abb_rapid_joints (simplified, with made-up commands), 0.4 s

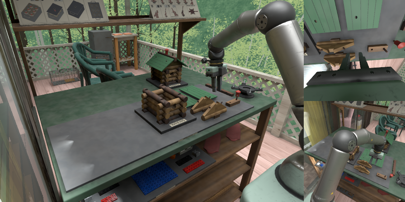R joints 2 32 -20 88 6 73 -23, 534 -153 114, -20 0 -98, 1 -100 0, 27. Torso joints 473. Camera -55 643 504, 75 -50 -44, -55 -83 0
MoveAbsJ [2.2,31.7,-19.5,88.0,6.3,72.9,-22.7], v10, fine, tool0;
g_MoveTo 27.1;
Set_torso [472.8];

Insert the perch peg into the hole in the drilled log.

MoveAbsJ [8.5,43.6,-21.0,73.6,1.5,90.2,-28.0], v200, fine, tool0;
